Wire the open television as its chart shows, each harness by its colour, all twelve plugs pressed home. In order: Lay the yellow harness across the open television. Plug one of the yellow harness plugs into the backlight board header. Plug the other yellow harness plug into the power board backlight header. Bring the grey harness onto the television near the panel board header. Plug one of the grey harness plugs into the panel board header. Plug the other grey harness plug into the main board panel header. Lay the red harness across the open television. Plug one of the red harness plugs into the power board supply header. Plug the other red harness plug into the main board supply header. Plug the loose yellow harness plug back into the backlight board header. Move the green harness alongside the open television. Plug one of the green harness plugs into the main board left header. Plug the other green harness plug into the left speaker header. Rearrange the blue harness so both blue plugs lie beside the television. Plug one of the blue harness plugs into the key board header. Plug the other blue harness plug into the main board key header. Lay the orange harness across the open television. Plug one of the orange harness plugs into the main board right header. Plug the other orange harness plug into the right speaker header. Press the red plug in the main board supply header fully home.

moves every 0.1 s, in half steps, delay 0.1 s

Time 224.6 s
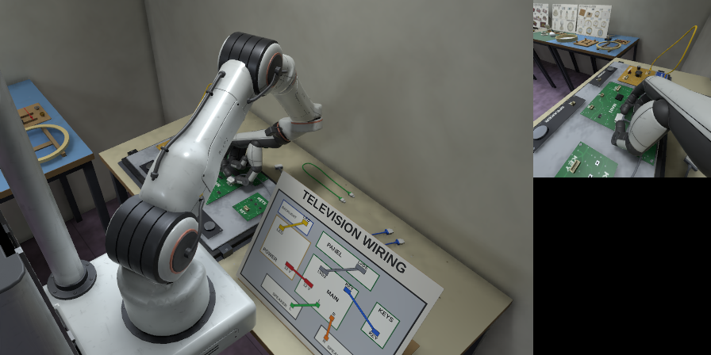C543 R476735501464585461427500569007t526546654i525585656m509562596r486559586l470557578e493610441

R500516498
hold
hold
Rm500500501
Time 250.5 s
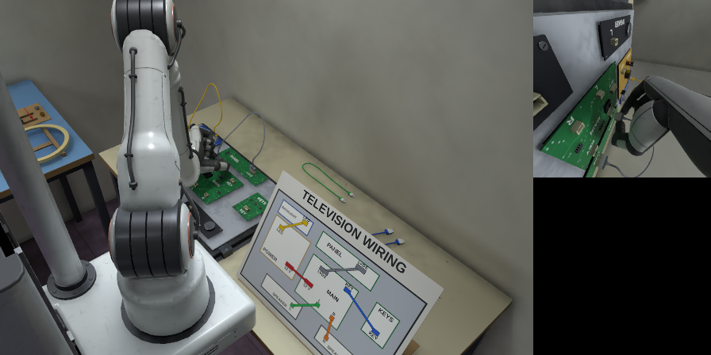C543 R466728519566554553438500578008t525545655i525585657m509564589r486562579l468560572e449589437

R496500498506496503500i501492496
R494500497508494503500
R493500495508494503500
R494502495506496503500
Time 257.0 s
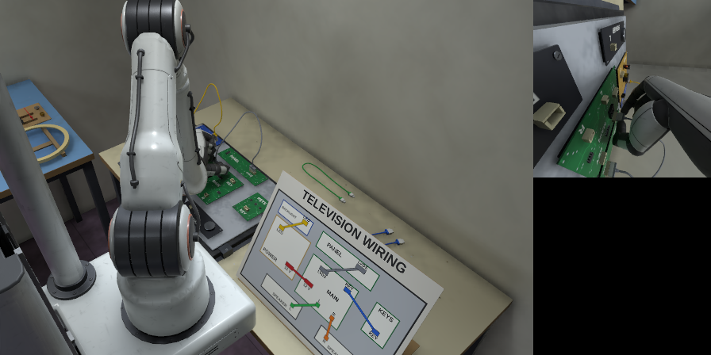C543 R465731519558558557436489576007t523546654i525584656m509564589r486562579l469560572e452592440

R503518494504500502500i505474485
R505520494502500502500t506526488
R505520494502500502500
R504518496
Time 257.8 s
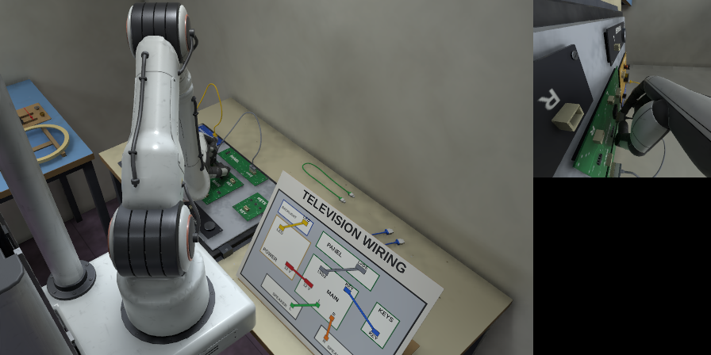C543 R465733519556558560436485575006t519547652i525584656m509564589r486562579l469560572e453595442

R500504496t500499500i500499500
R500502498494500495500i499501500
R500498498491500491500t500499500i499501500
Rt501499500i500501500
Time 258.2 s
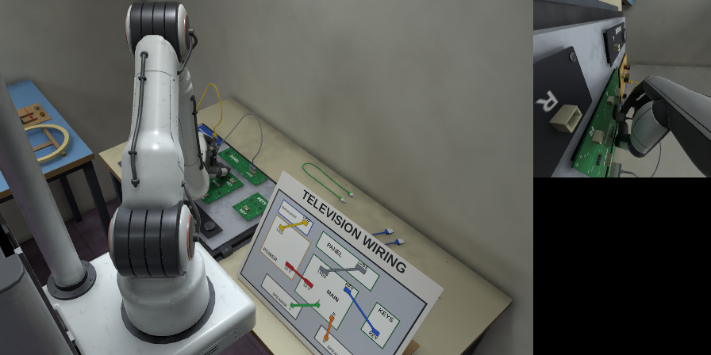C543 R464733519556558558436487575009t519545652i525586657m509564589r486562579l469560572e453594441

R500494498t500497500i499502499
Rt502494501i499508499m500498507r500499502l500499502
Rt504493502i499508499m500499508r500497509l501497507
Rt504497502i500504500m499500508r500498506l501498505
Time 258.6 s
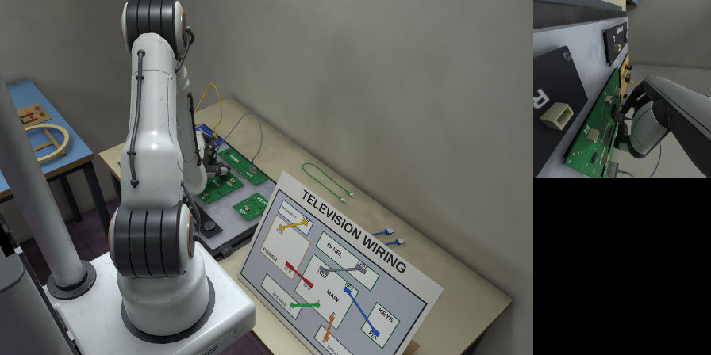C543 R464733519558558557435490576015t520540653i524592656m509563593r486561580l469559573e452592440

Rt503501501m499500508r500497509l501498507
Ri500499500m500499507r500498507l500500504
R497496494m500499506r500499506l500500504
R489490489r500500503l500500502
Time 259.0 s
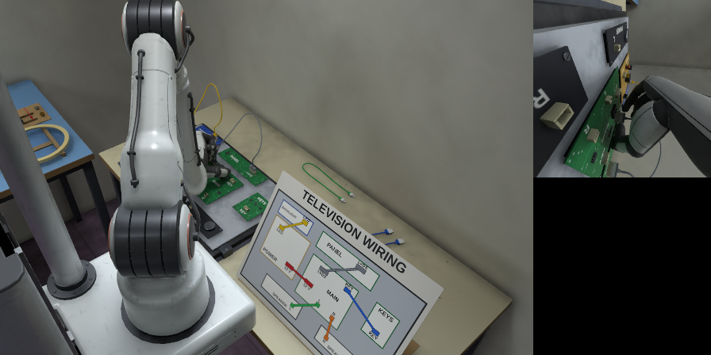C543 R464733519558558557435490576017t524540654i524594656m509562602r486557590l469557580e452592440

R484474484500498502500l501500502
R480460482497496506500m500500501l501499502
R485450476492492513500
R493448475490486521500
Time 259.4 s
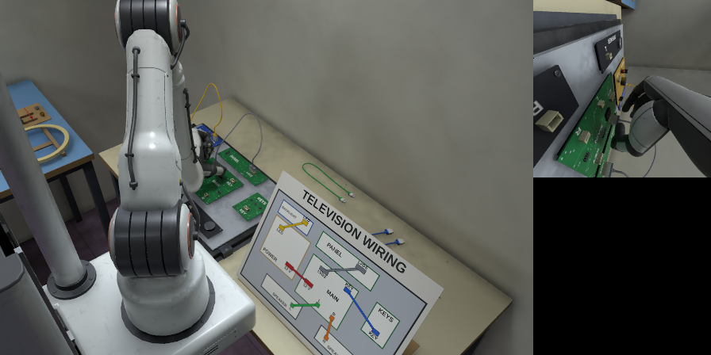C543 R460727515555561557434490574016t524540654i524594656m509562605r486557593l470556584e452583432

R505456474485484522500l500499501
R515466472481486522500
R526476469481488522500
R532482465480490518500
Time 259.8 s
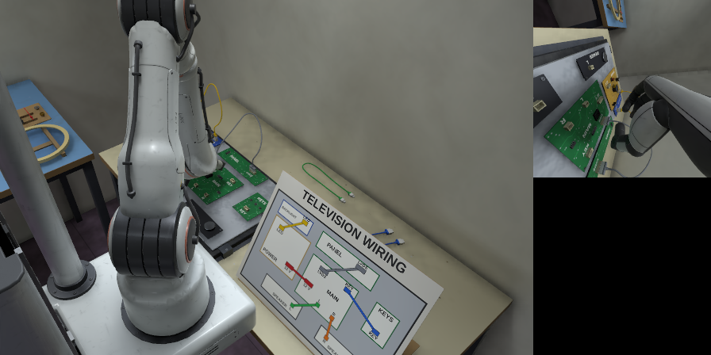C543 R461718510538574555428487568016t524540654i524594656m509562605r486557593l469555585e461573419

R537488460480490516500
R542490454480492514500
R547492445478494514500
R549492441479496512500
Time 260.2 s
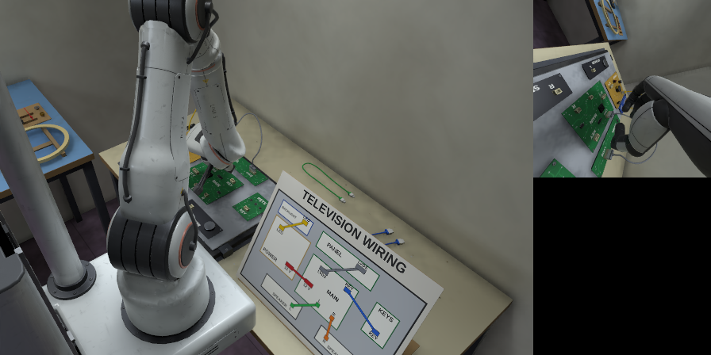C543 R469716500526585546424488564016t524540654i524594656m509562605r486557593l469555585e468568410

R556490436477496509500
R557490438477496509500
R564488449479496508500
R573490458479494508500
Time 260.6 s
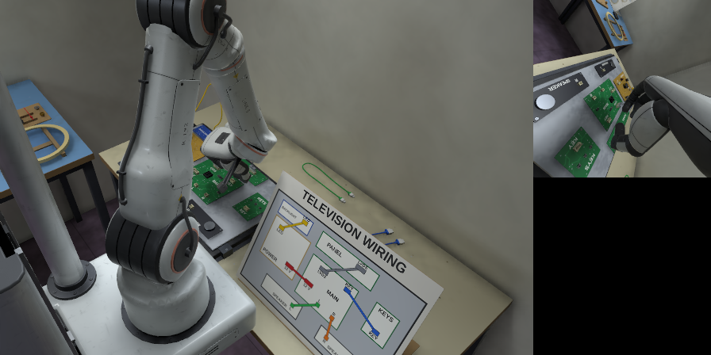C543 R478715488519592535423492563016t524540654i524594656m509562605r486557593l469555585e472566403

R585492465477492507500
R596494467475490507500
R605496460475492507500
R610500452475494509500
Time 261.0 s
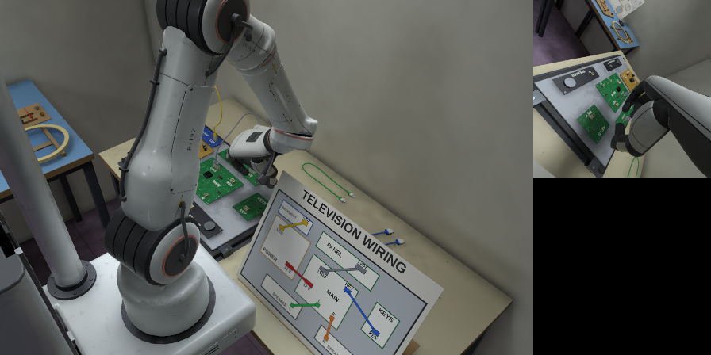C543 R499713478511597520419497558016t524540654i524594656m509562605r486557593l469555585e483569402

R613506445477494509500
R609514442481496508500
R608522440487498507500
R602528439491498505500
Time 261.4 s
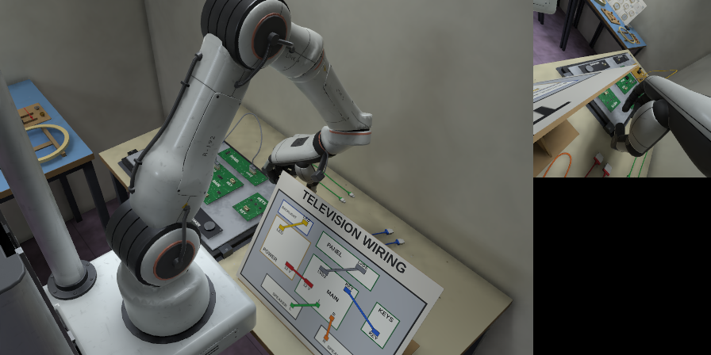C543 R523715465503600506417499555016t524540654i524594656m509562605r486557593l469555585e498577403

R602532437493498505500
R600536439495500506500
R600542437497500506500
R596544439500502504500
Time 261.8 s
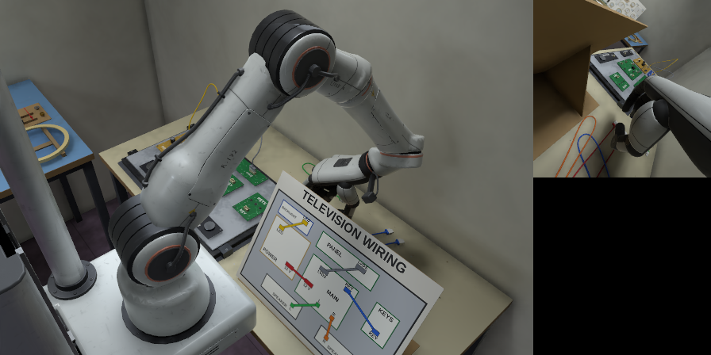C543 R544723452497600503416496554016t524540654i524594656m509562605r486557593l469555585e515589401

R596546437502502502500
R591546440502502502500
R579548447500502502500
R559546461500502500500
